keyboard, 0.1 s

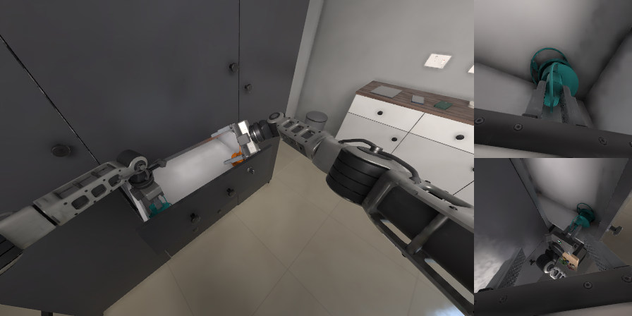R -55 367 458, -89 46 -1, 40 76 -51, 94. L -301 536 345, 0 100 0, 78 0 -62, 24. Base. Head 6 42. Camera 623, 0 67 74, 100 0 0

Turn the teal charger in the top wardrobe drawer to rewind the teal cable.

L> x24
